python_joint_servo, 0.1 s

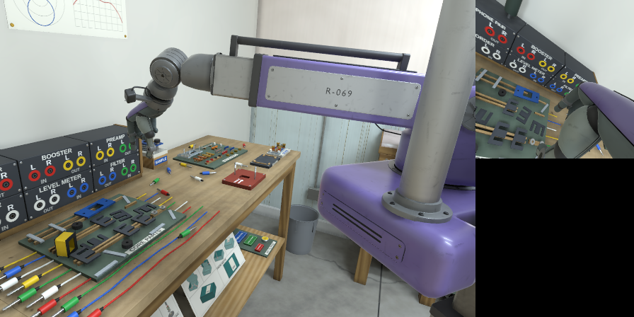R joints -56 93 58 -21 -62 36, 448 504 232, 0 -1 -100, 91 41 0, 34, tips 15 12 122, 15 86 123, 6 37 87, -8 32 78, -18 32 70. Torso joints 701. Base. Camera -312 568 466, 87 -37 -32, -38 -92 5
arm.servo_j([-0.974, 1.631, 0.058, -0.368, -1.090, 0.625])
arm.gripper.move(0.034)
arm.move_thumb(0.015, 0.012, 0.122)
arm.move_index(0.015, 0.086, 0.123)
arm.move_middle(0.006, 0.037, 0.087)
arm.move_ring(-0.008, 0.032, 0.078)
arm.move_little(-0.018, 0.032, 0.070)
torso.move(0.701)
base.move(0.000, 0.000, 0.000)

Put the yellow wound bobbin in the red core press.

arm.servo_j([-1.012, 1.582, 0.082, -0.280, -0.995, 0.479])
arm.gripper.move(0.026)
arm.move_thumb(0.015, 0.017, 0.122)
arm.move_index(0.015, 0.078, 0.123)
arm.move_ring(-0.008, 0.031, 0.078)
arm.move_little(-0.018, 0.033, 0.071)
